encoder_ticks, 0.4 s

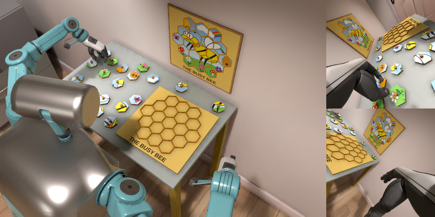R joints 76 119 -54 135 103 -51 7, 379 -404 192, 0 0 -100, 97 26 0, 96, tips 15 -12 123, 21 106 124, 4 106 125. L joints 95 64 -77 67 117 -73 -62, 588 413 107, -1 -2 -100, -50 87 -1, 12, tips 15 -28 124, 15 -66 125, 6 -44 75. Torso joints 168. Base. Camera -13 -525 1104, 44 40 -80, 62 -78 -5
2917,3405,1435,3587,3220,1473,2123,96,15,-12,123,21,106,124,4,106,125,3130,2771,1176,2806,3382,1212,1347,12,15,-28,124,15,-66,125,6,-44,75,168,0,0,2048

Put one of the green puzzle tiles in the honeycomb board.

2918,3405,1435,3587,3222,1472,2122,96,15,-12,123,21,106,124,4,106,125,3152,2767,1146,2792,3388,1217,1335,12,15,-27,124,15,-66,125,6,-44,75,168,0,0,2048
